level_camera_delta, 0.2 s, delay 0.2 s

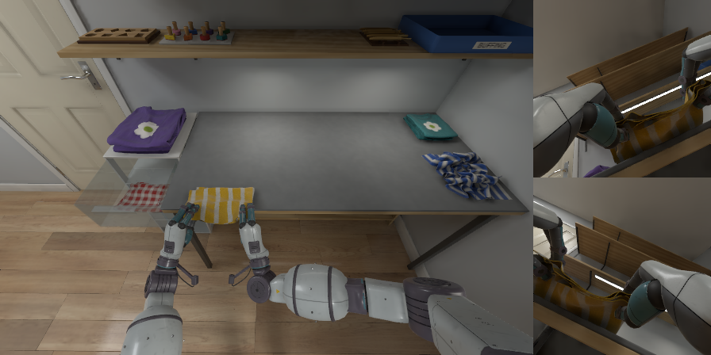R -77 646 411, -19 13 97, -2 -99 13, 0, tips 22 45 153, 29 66 155, 4 64 153. L -260 644 409, 24 12 96, -2 99 -12, 0, tips 22 -45 154, 28 -66 155, 9 -65 156. Base. Head 0 49. Camera 1493, 0 75 66, 100 0 0

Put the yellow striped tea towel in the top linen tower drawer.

R490448506492502499500t504539482i500474488m502489494 L489448515492506502500t504460481i500526487m498514492 B500500500 E500500
